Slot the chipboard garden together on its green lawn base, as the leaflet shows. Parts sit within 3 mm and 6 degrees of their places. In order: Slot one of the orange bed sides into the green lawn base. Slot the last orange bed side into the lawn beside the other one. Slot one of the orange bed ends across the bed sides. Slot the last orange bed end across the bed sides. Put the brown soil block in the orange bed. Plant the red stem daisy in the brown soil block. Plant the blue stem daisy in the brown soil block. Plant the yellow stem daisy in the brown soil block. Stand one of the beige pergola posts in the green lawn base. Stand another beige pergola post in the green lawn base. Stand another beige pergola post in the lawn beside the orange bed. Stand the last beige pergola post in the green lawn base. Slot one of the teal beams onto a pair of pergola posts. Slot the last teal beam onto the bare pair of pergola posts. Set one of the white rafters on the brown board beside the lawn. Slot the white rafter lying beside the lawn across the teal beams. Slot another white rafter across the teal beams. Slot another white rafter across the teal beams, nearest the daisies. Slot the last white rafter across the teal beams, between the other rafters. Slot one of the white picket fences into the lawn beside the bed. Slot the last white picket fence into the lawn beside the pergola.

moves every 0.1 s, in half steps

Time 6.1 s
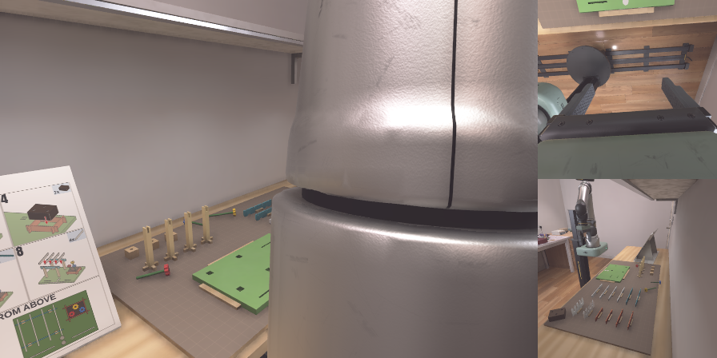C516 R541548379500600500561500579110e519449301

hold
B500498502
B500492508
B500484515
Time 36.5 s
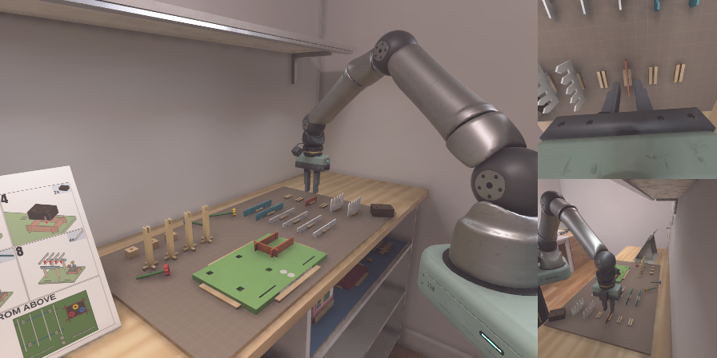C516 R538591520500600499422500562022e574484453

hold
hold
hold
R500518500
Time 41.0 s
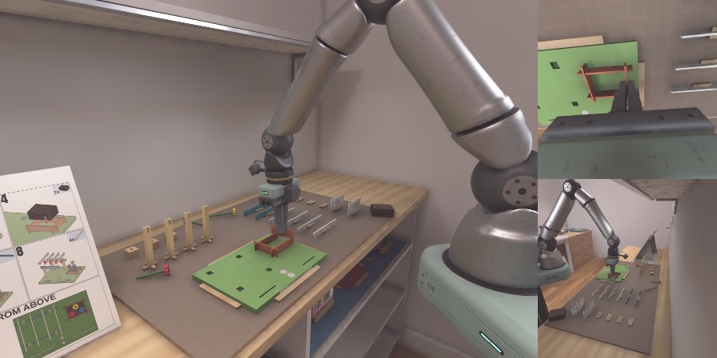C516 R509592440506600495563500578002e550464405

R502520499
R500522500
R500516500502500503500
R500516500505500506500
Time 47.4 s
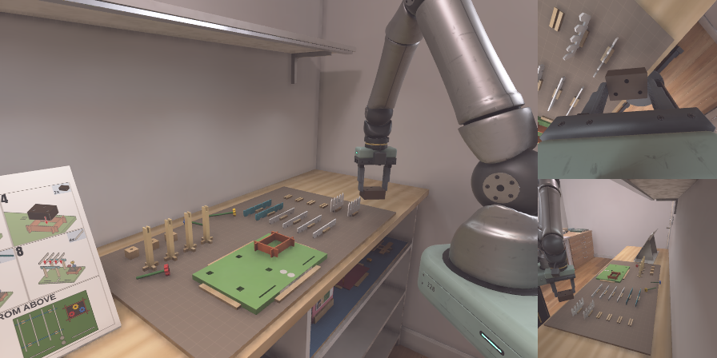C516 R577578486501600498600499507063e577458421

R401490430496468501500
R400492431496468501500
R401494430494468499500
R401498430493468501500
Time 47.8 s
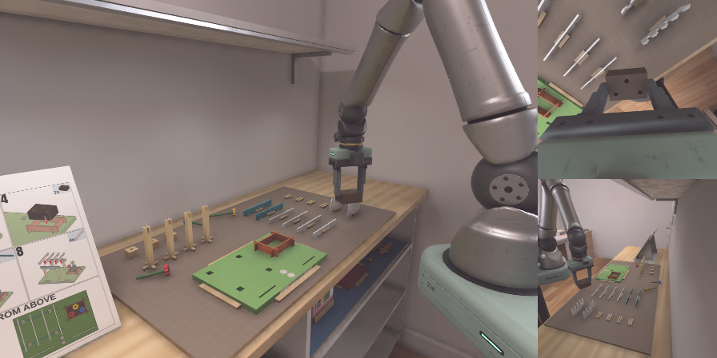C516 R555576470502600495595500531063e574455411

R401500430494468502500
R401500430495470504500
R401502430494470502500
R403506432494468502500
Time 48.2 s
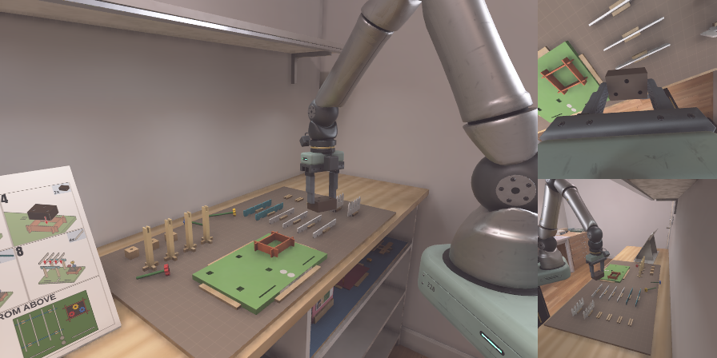C516 R533577455502600491585503553063e568455406

R403508432494468502500
R403512432495470504500
R408516435495470504500
R424522445497474502500
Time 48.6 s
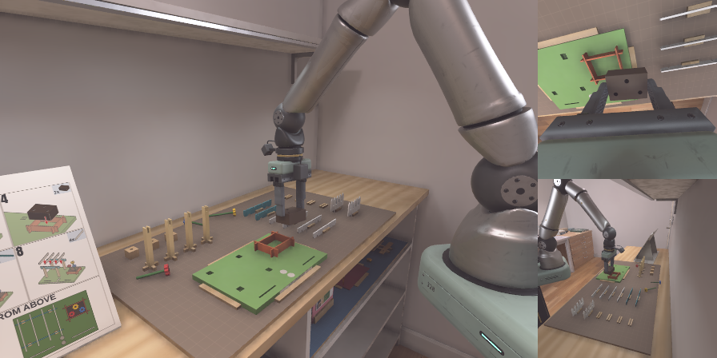C516 R512579440503599488569506572063e560458403

R442528459497482502500
R467528478498490501500
R489524493
R499514498
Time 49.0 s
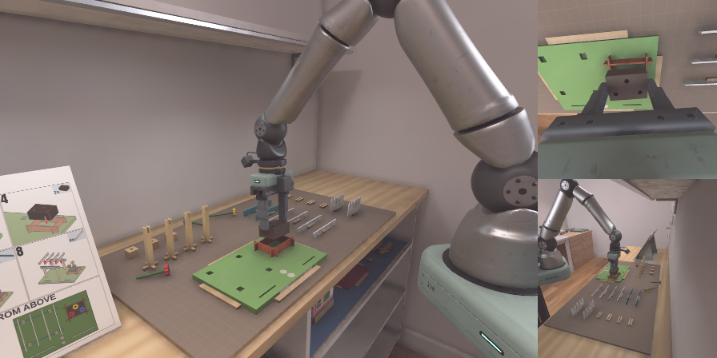C516 R504585434504599488563507578063e553462404

hold
hold
R501504502500500503500
R501510502
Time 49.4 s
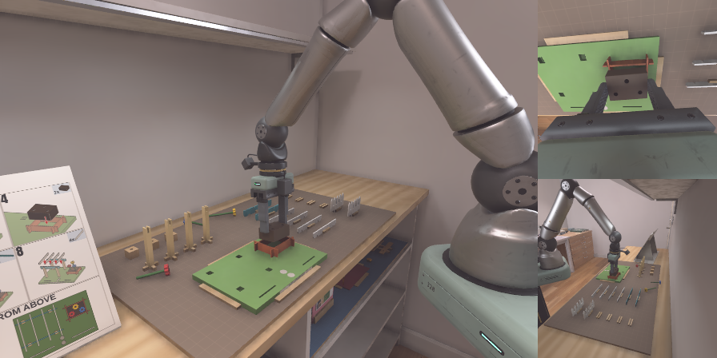C516 R504586434502599487562508578063e553462404

R500510503501500502500
hold
R500502503
hold
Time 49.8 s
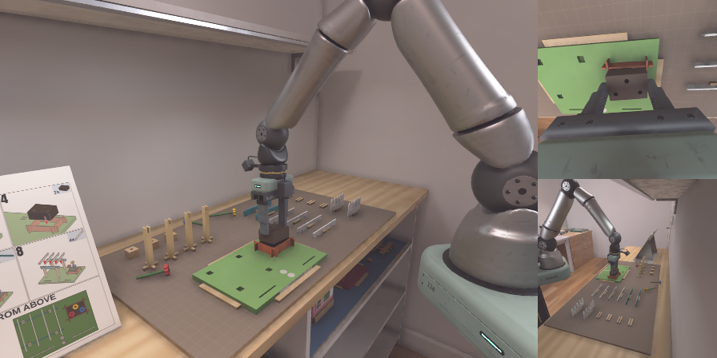C516 R504588434502599488562508578063e552463405

R500504500507502502500
R502506499515500503500
R502510496517500502500
R502510496515500503500
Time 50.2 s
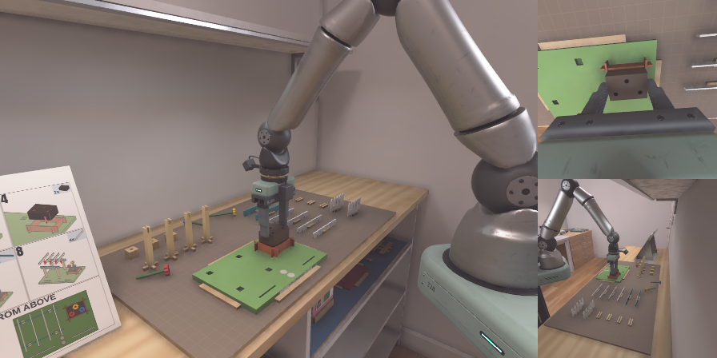C516 R504588434500600499563501578063e552462401

hold
hold
hold
R500496500
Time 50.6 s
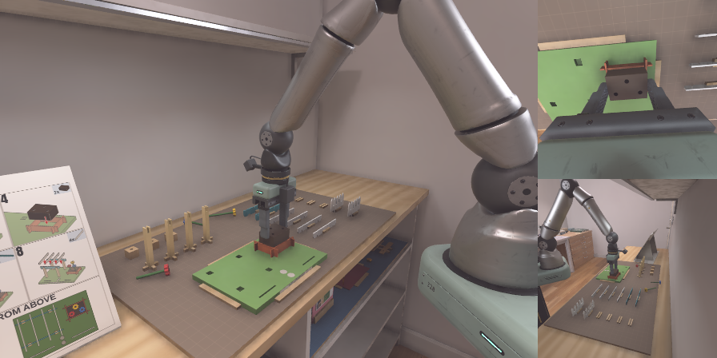C516 R504589434499600501563500578063e553461399

R500486500
R500480500
R500480500501500502500
R500490500507500502500
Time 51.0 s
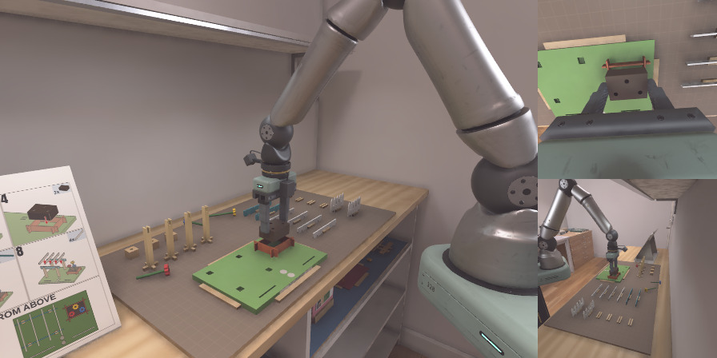C516 R504585434498600502563500578063e555460398

R500500497514500502500
R500502497518500504500
R502502499517500505500
R500500500
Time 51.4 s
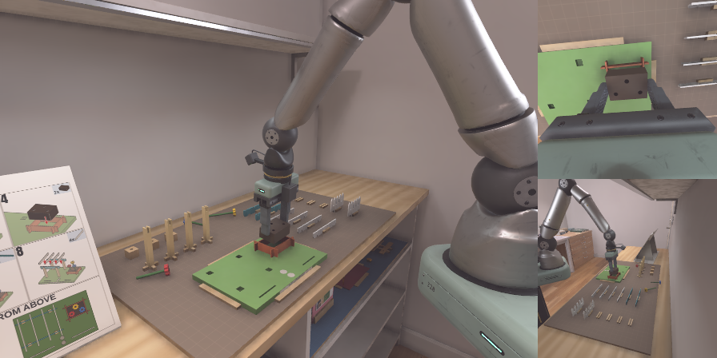C516 R505586433496599513563492578063e555459393

hold
hold
hold
R500508500499500498500
R500514500496500495500
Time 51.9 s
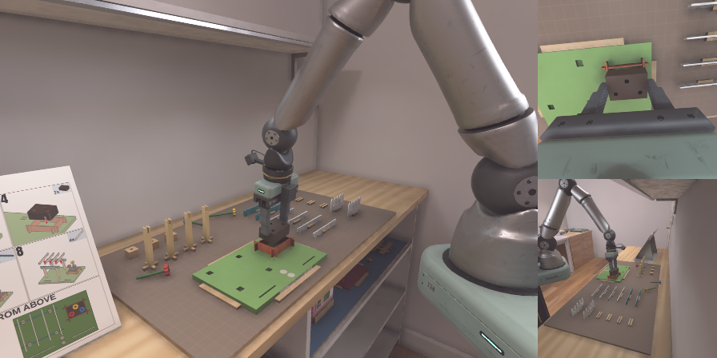C516 R504586433496599513563492578063e555459392

R500510500
R500504497499500498500
R502502496
R500504497
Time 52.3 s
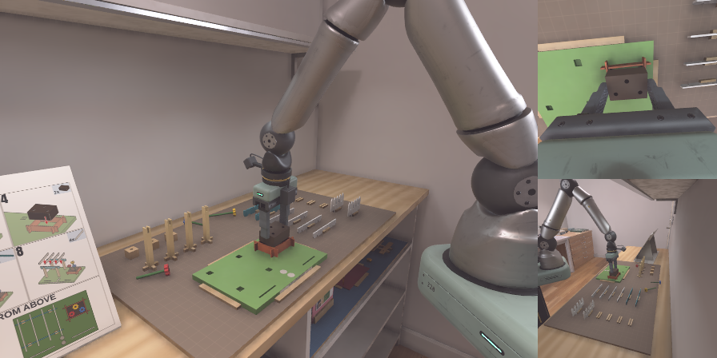C516 R504588433498599511563492578063e553460393

R500504500493500498500
R500506503486500496500
R501508504483500495500
R500506503485500497500
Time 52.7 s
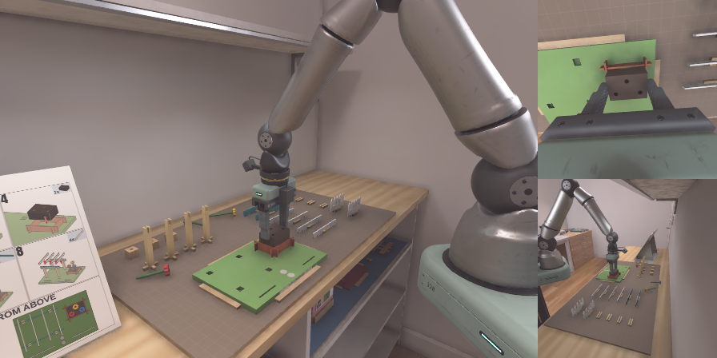C516 R504589433501600503562497578063e552461398

R498504501490500497500
hold
hold
hold
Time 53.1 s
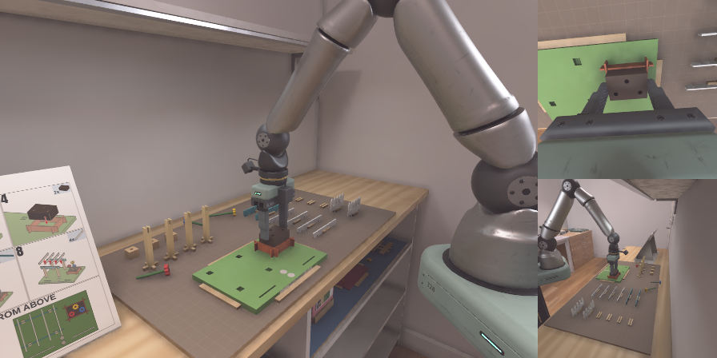C516 R504590434502600499562500578063e551462400

R500512500
R500524500
R502524499
R502516499
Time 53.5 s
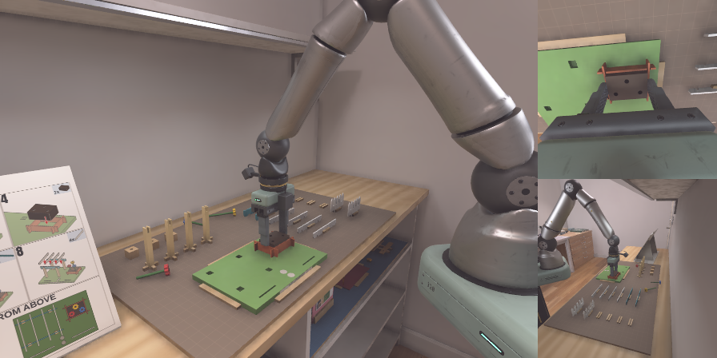C516 R504593434502600499562500578063e549464401

R502508499
R502508499
hold
hold
R500500500
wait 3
R500500500500500500510
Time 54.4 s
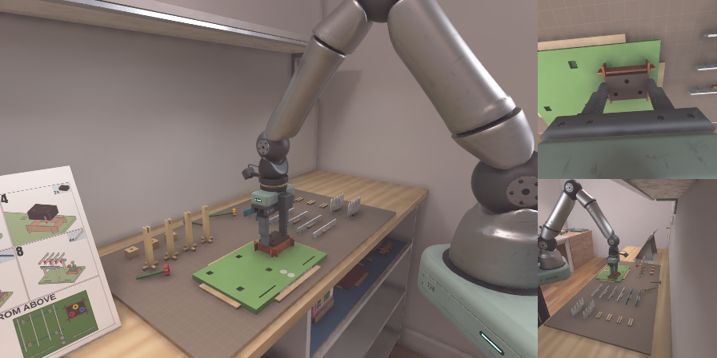C516 R504593434502600499562500578063e549464401

R500500500500500500507
hold
hold
R500496500
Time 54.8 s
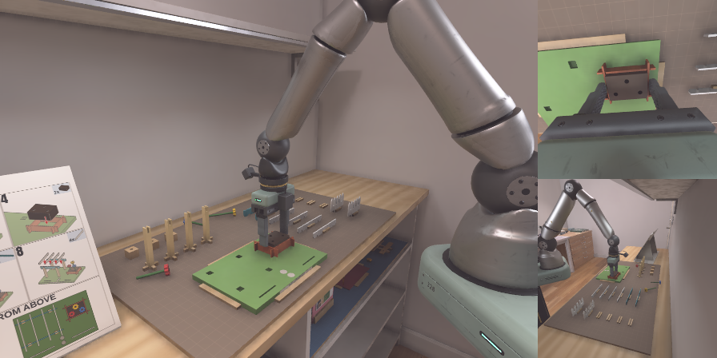C516 R504593434502600499562500578070e549464401

R502486499
R493474495500496503500
R470466485499486508500
R443466476497476515460
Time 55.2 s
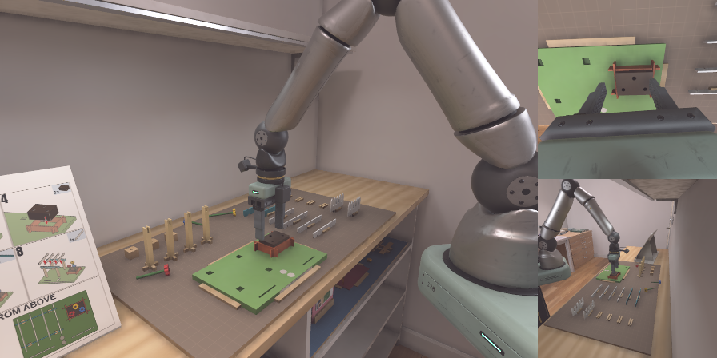C516 R500587431497600498556503582070e552462400

R419474465496464521500
R403484457499456524500
R396492455501454527500
R397496454502454529500
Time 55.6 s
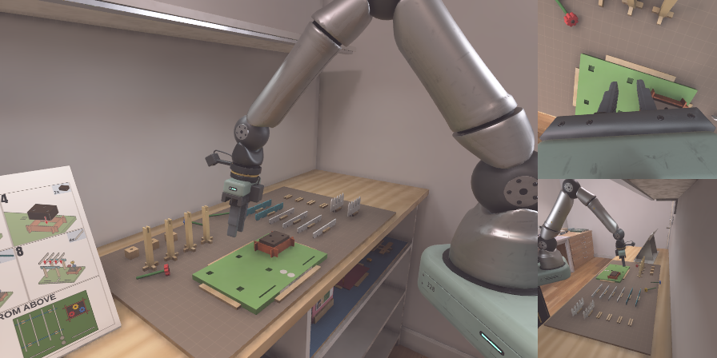C516 R479584422480598494525511596030e551463402

R398500455504454530500
R396506455506456531500
R396510455509458531500
R403512457511460530500
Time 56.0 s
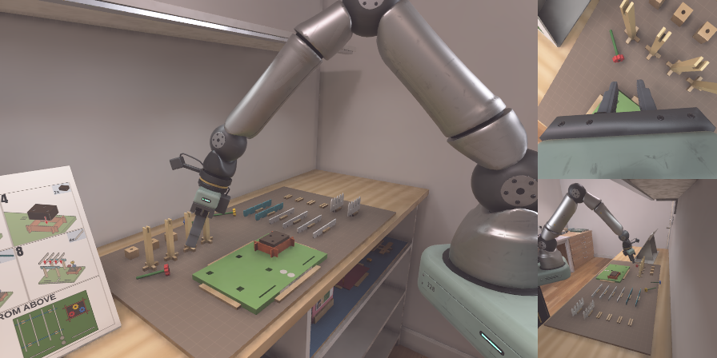C516 R456586412462592490490507599030e545469407

R417516463510466525500
R438520473508474519500
R465522484504486512500
R486518496502494506500
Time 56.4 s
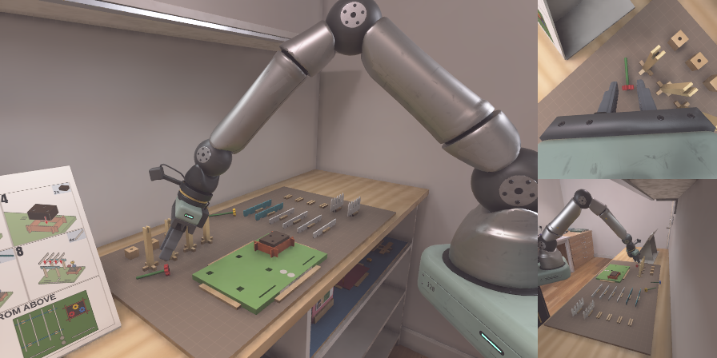C516 R445590407453587487474500596030e539476411

R496510498
R500504500
hold
hold
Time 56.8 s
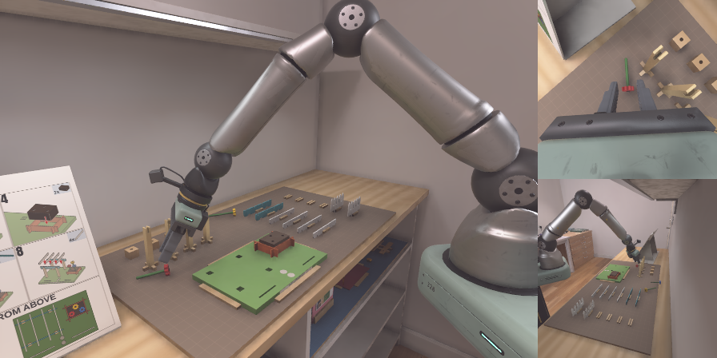C516 R445590407453587487473500596030e538477412

R503510500
R503520500
R503534500
R500540500
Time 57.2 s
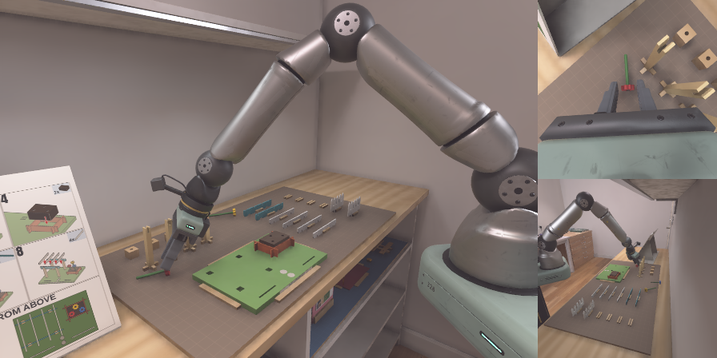C516 R445596407453587487473500596030e537479413

R500534500
R500522500
hold
R500504500
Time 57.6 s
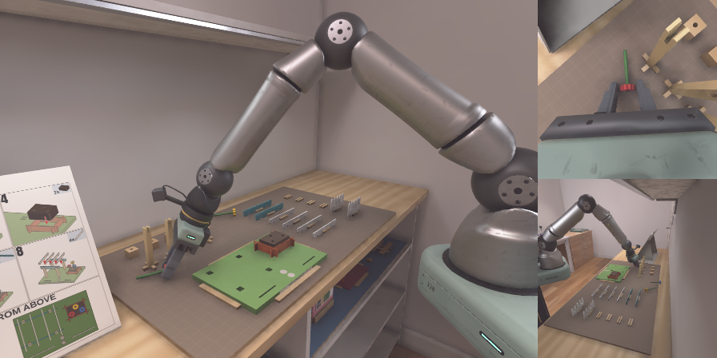C516 R445600407453587487473500596030e534483415

R500500500500500500490
hold
hold
hold
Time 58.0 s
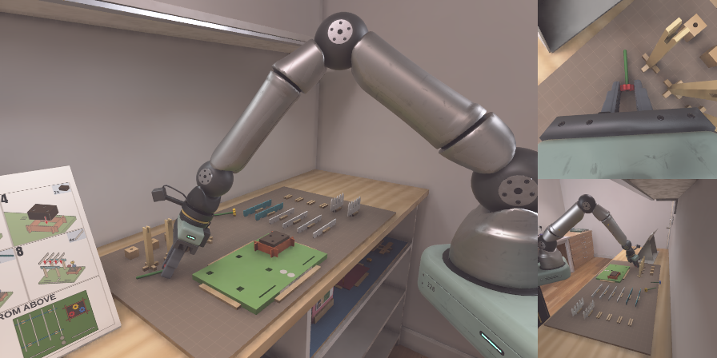C516 R445600407453587487473500596022e534483415

hold
hold
hold
hold
R500484500
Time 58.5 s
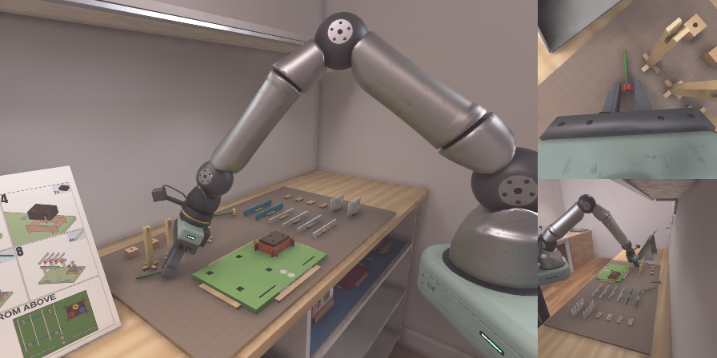C516 R445600407453587487473500596021e534483415

R500468500
R503458500
R507456502503498498500
R526462510513494487500
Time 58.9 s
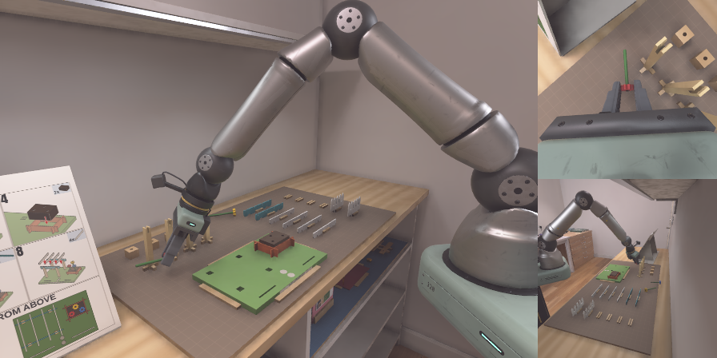C516 R446592407453588488473499596021e538477412

R544472517524490476500
R559478523532488470500
R569480527536486464500
R574480529535484460500
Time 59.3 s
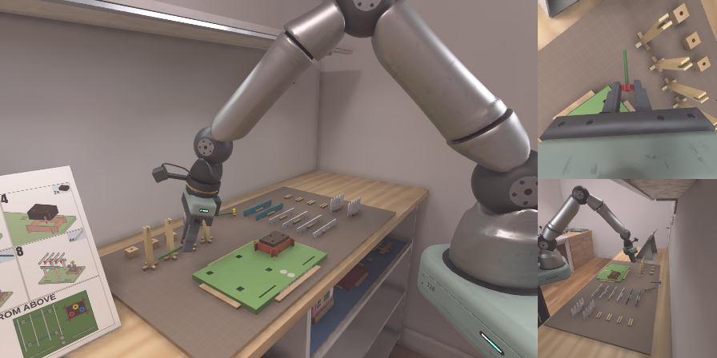C516 R458586412473596504462486592021e540470396

R572480530533484458500
R572480530533484458500
R574480529532484457500
R574480529531484455500
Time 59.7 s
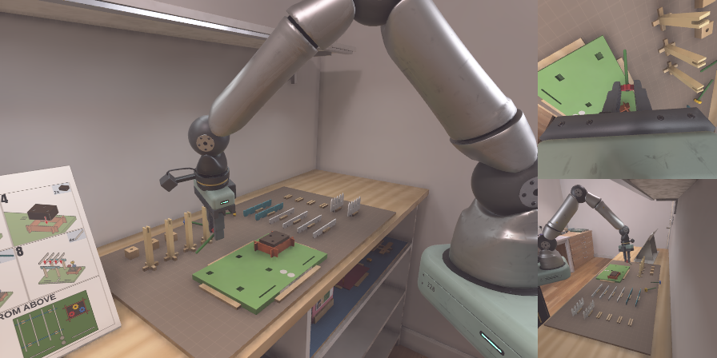C516 R474582418502597526446479581021e541468385

R574478529530484454500
R575478527528484452500
R572480527527484453500
R569480527524486453500
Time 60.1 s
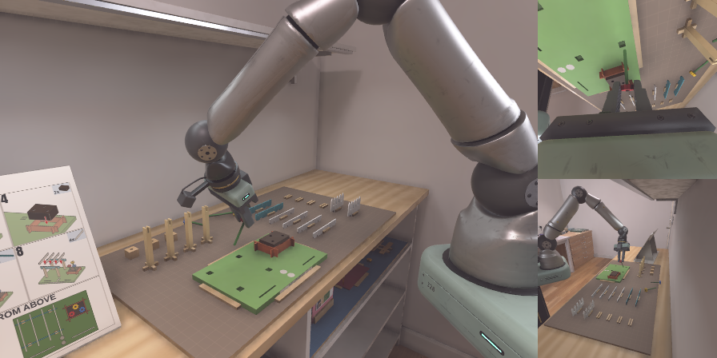C516 R490577424528584547430485570021e540469379

R568480525523490451500
R560486521519492457500
R546494517515492468500
R526504510508496481500
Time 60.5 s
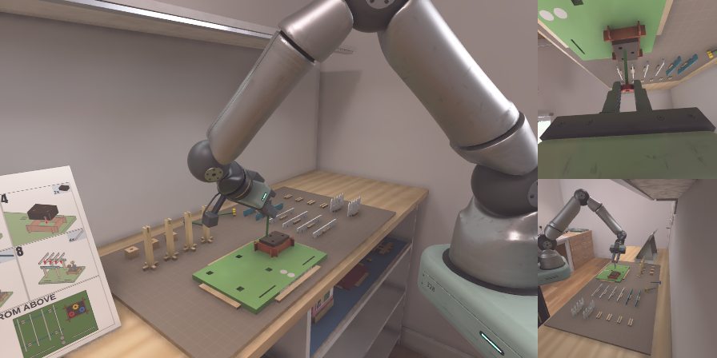C516 R503574429547564560422498563021e537472375

R511514504
R503514500500500497500
hold
hold
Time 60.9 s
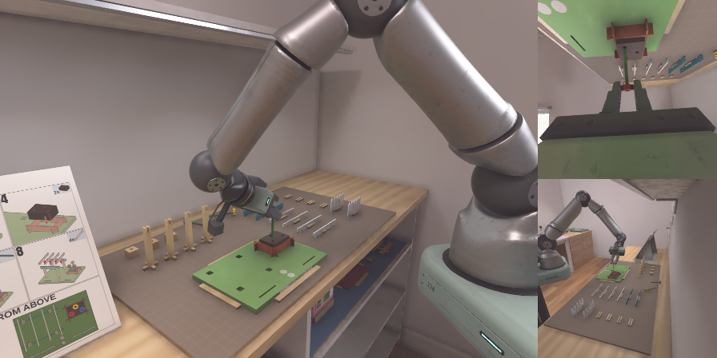C516 R504576429550562561422500563021e535474375

hold
R500500500502500499500
R500502500503500498500
R500508500
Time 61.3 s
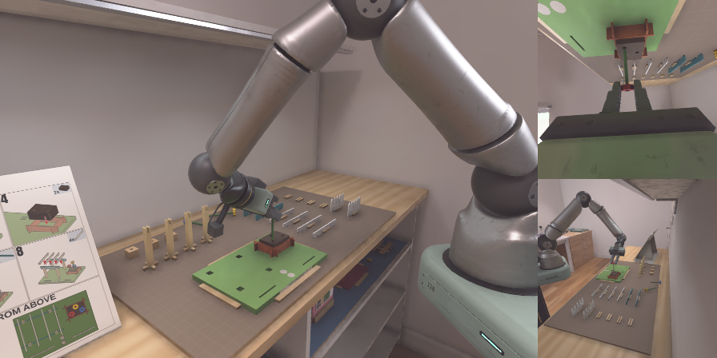C516 R504576429550560562422500563021e534475374

R500512500
R500512500
R500510500
hold
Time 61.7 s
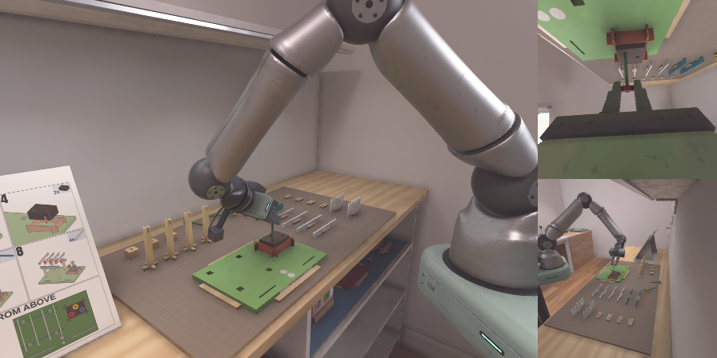C516 R504578429550560562422500563021e533476374

hold
hold
R500500500500500500512
hold
hold
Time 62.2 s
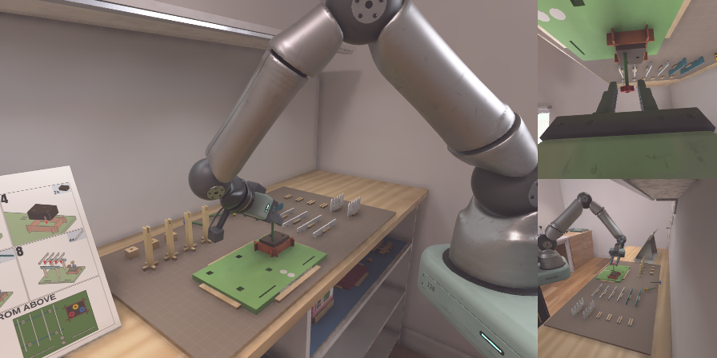C516 R504578429550560562422500563033e533476374

hold
R500488500
R500468500
R500464500
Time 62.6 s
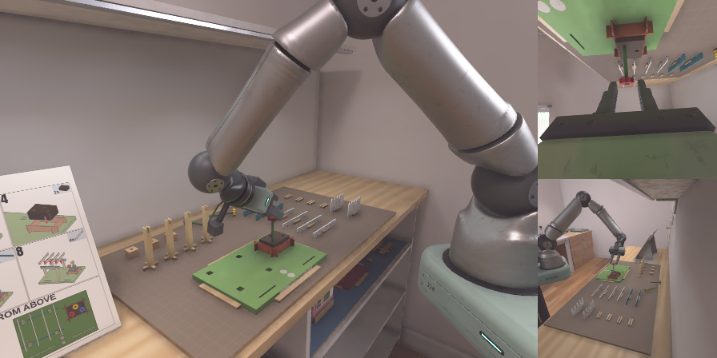C516 R504574429550560562422500563033e534474374

R500480500
R500496500
hold
R500500500500500500477
hold
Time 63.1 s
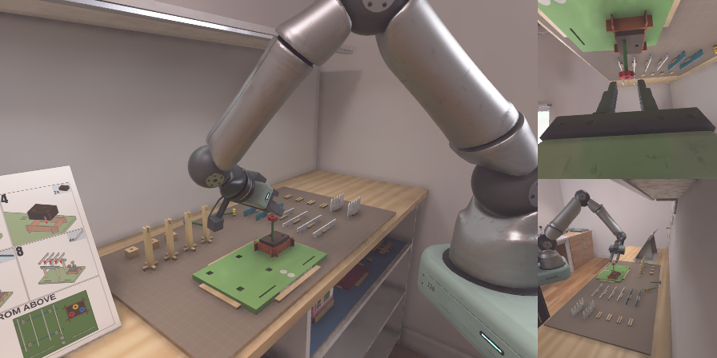C516 R504573429550560562422500563025e536473375

hold
hold
R500506500
R500516500
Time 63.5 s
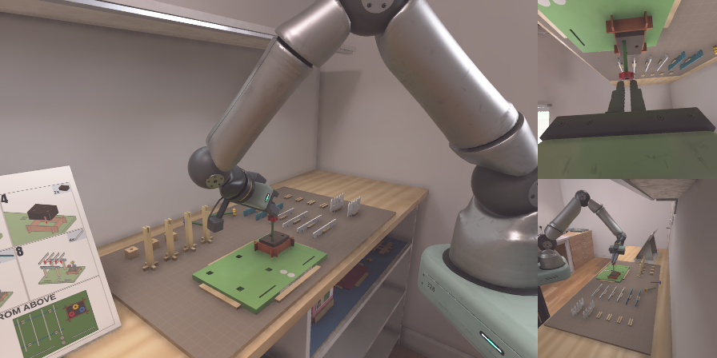C516 R504574429550560562422500563009e535473374

R500524500
R500526500
R502526499
R502524499
